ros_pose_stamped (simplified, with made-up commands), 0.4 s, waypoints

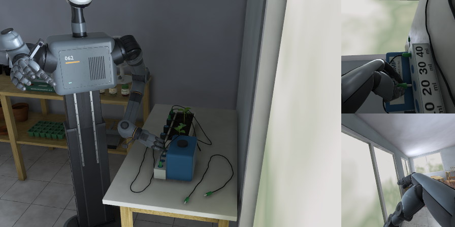R 504 -207 636, 72 50 -47, 69 -58 44, 96, tips 17 -13 122, 29 106 123, 6 107 125, -18 107 121. L 227 327 104, 4 83 -56, -97 -11 -23, 2, tips 18 -33 123, 24 -58 124, 6 -45 63, -14 -43 56. Base. Camera 1576 -243 997, -82 37 -43, 41 91 1
right_pose: {position: {x: 0.5043, y: -0.2068, z: 0.6365}, orientation: {x: -0.725, y: -0.459, z: -0.513, w: 0.024}}
right_gripper: {position: 0.0960}
right_thumb: {thumb_x: 0.0168, thumb_y: -0.0127, thumb_z: 0.1219}
right_index: {index_x: 0.0291, index_y: 0.1060, index_z: 0.1235}
right_middle: {middle_x: 0.0056, middle_y: 0.1070, middle_z: 0.1246}
right_ring: {ring_x: -0.0180, ring_y: 0.1068, ring_z: 0.1211}
left_pose: {position: {x: 0.2271, y: 0.3271, z: 0.1038}, orientation: {x: -0.693, y: 0.548, z: 0.271, w: 0.383}}
left_gripper: {position: 0.0017}
left_thumb: {thumb_x: 0.0182, thumb_y: -0.0330, thumb_z: 0.1234}
left_index: {index_x: 0.0245, index_y: -0.0576, index_z: 0.1245}
left_middle: {middle_x: 0.0056, middle_y: -0.0449, middle_z: 0.0629}
left_ring: {ring_x: -0.0136, ring_y: -0.0434, ring_z: 0.0562}
base: {forward: 0.0000, left: 0.0000, turn_left: 0.000}

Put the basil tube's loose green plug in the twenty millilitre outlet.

left_pose: {position: {x: 0.2271, y: 0.3281, z: 0.0989}, orientation: {x: -0.684, y: 0.553, z: 0.290, w: 0.377}}
left_gripper: {position: 0.0000}
left_thumb: {thumb_x: 0.0182, thumb_y: -0.0420, thumb_z: 0.1214}
left_index: {index_x: 0.0234, index_y: -0.0494, index_z: 0.1214}
left_middle: {middle_x: 0.0056, middle_y: -0.0449, middle_z: 0.0628}
left_ring: {ring_x: -0.0135, ring_y: -0.0435, ring_z: 0.0562}
